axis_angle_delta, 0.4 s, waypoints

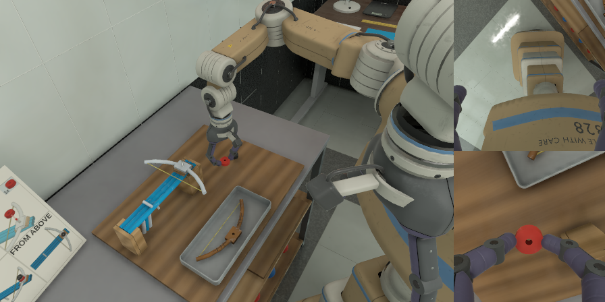R 317 -465 132, 0 1 -100, 97 26 0, 24, tips 0 -21 145, 0 20 146. L 277 67 516, 0 0 -100, 0 -100 0, 126, tips 0 75 146, 0 -74 147. Base. Camera 456 199 848, -15 -69 -71, -96 27 -5

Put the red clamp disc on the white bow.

right position: 11.0 -2.0 4.5; rotation: 0.00 -0.01 1.00 43.7; gripper: 0.9; thumb: 0.0 0.8 -0.2; index: 0.0 -1.2 -0.4
left position: -0.1 0.0 0.0; rotation: -0.86 -0.51 0.06 0.1
base: 0.0 0.0 0.0
